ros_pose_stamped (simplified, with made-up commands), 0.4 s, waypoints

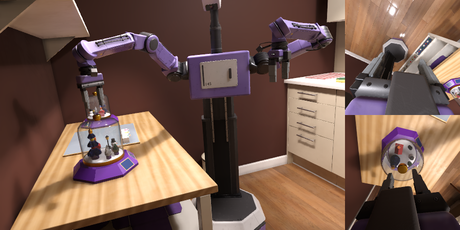R 559 -541 287, 0 0 -100, -75 66 0, 52. L 361 250 303, 0 0 -100, 71 -71 0, 94. Base. Camera 1511 -91 459, -96 -13 -24, -11 99 -10
right_pose: {position: {x: 0.5589, y: -0.5410, z: 0.2866}, orientation: {x: -0.410, y: 0.912, z: 0.000, w: 0.000}}
right_gripper: {position: 0.0518}
left_pose: {position: {x: 0.3612, y: 0.2496, z: 0.3026}, orientation: {x: -0.924, y: -0.383, z: 0.000, w: 0.000}}
left_gripper: {position: 0.0940}
base: {forward: 0.0000, left: 0.0000, turn_left: 0.000}

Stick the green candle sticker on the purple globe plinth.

right_pose: {position: {x: 0.5591, y: -0.5410, z: 0.2878}, orientation: {x: -0.410, y: 0.912, z: 0.000, w: 0.000}}
left_pose: {position: {x: 0.3613, y: 0.2496, z: 0.3026}, orientation: {x: -0.924, y: -0.383, z: 0.000, w: 0.000}}
base: {forward: 0.0010, left: 0.0000, turn_left: 0.001}
